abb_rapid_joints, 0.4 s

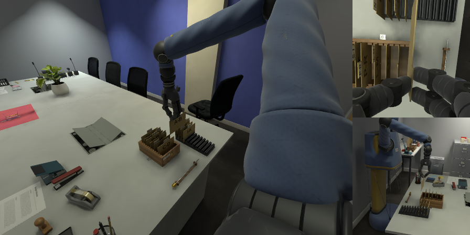R joints -27 131 17 109 -67 28 -55, 649 -554 1066, -5 -5 -100, -99 -9 6, 0, tips 0 -9 175, 15 9 177, -15 8 177. Torso joints 650. Base. Head -44 31. Camera 120 -72 1489, 61 -60 -52, -70 -72 0
MoveAbsJ [-26.7,130.8,16.9,109.2,-66.9,27.7,-55.1], vmax, fine, tool0;
g_MoveTo 0.0;
Set_thumb [0.0,-9.4,175.4];
Set_index [15.2,8.8,177.1];
Set_middle [-15.2,8.2,177.3];
Set_torso [650.1];
Set_base [0.0,0.0,0.0];
Set_head [-44.3,30.7];

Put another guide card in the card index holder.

MoveAbsJ [-33.2,132.3,24.3,114.2,-64.8,24.2,-44.9], vmax, fine, tool0;
g_MoveTo 0.6;
Set_thumb [0.0,17.8,159.7];
Set_index [15.2,-11.0,167.2];
Set_middle [-15.2,-13.2,166.5];
Set_head [-44.2,30.7];
